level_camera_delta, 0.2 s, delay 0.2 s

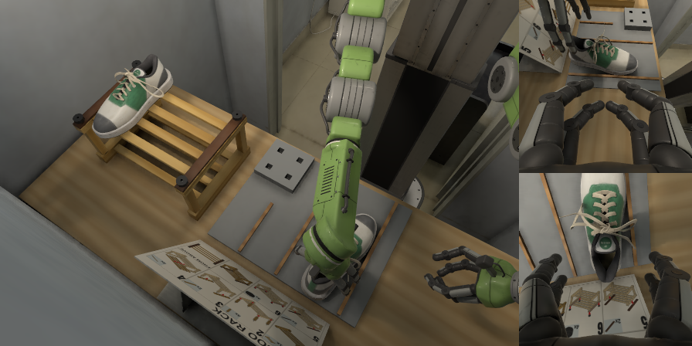R 120 883 242, 10 99 11, 73 0 -68, 126, tips 18 -71 147, 18 71 147, -18 71 146, -18 -71 146. L 353 821 207, -60 71 37, 52 0 85, 33, tips 18 25 147, 18 -25 146, -18 -8 147, -18 8 146. Base. Camera 1024, -4 87 49, 100 4 0

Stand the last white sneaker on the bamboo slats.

R505552504499500500499t500500500i500500500m500500500r500500500 L500500500500500500501t500500500i500500500m500500500r500500500 B500500500
